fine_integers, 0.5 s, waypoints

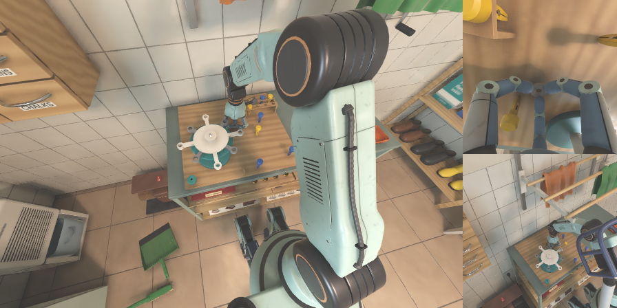R 515 60 29, 1 0 -100, -94 33 -1, 21, tips 0 -20 132, 15 8 132, -16 9 132. Base. Camera 53 194 596, 48 -12 -87, -25 -97 0
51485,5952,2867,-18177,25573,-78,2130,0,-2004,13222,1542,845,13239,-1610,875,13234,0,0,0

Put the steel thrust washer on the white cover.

49517,8278,14557,-18183,25577,-73,640,0,-1727,13044,1058,581,12920,-1094,637,12924,-6,4,0
